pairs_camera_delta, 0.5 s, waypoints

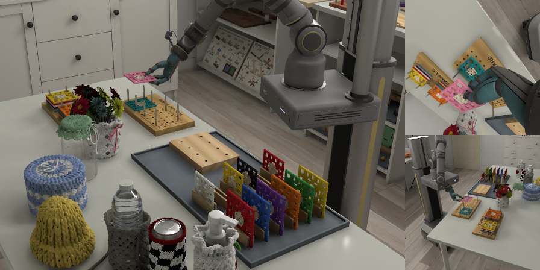R -182 -200 1947, -83 31 -45, 6 87 49, 2, tips 13 31 105, 17 45 106, 4 46 105. Base. Camera 828, 1 -89 -45

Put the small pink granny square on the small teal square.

position x=-5 y=+24 z=+23 rotation rx=-0.3 ry=+0.3 rz=+1.0 grip=-2 thumb thumb_x=+1 thumb_y=+9 thumb_z=-3 index index_x=+0 index_y=-6 index_z=-2 middle middle_x=+0 middle_y=-2 middle_z=-1 | base forward=+0 left=+0 turn_left=+0.0
